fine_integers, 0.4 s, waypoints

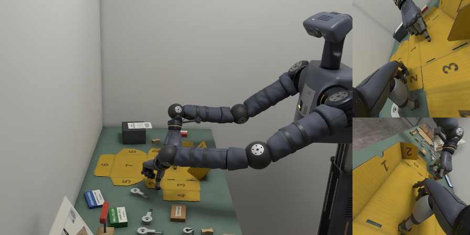R 612 -104 862, 3 1 -100, 5 100 1, 75, tips 15 -16 121, 15 105 124, 6 44 74, -10 40 66, -21 39 60. L 702 100 863, 17 -7 -98, -30 95 -12, 31, tips 16 -15 108, 16 -79 108, 6 -44 75, -10 -40 66, -21 -39 60. Base. Camera 678 1526 1678, -4 -94 -35, -100 2 4
61202,-10437,86202,754,31096,148,7506,1482,-1564,12109,1525,10529,12363,599,4354,7430,-1007,4009,6649,-2096,3863,5990,70210,9966,86265,-4673,29419,-1478,3143,1554,-1489,10765,1578,-7873,10830,606,-4391,7465,-983,-4026,6637,-2126,-3917,5985,0,0,0

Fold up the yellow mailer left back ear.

60557,-10798,83489,667,31411,15,5955,2056,-761,12309,1964,9113,12690,598,4353,7419,-1015,4032,6647,-2055,3841,5991,70613,9939,85750,-4694,29465,-1432,3122,1548,-1467,10768,1573,-7832,10824,608,-4392,7475,-985,-4027,6650,-2097,-3917,6033,1,0,1
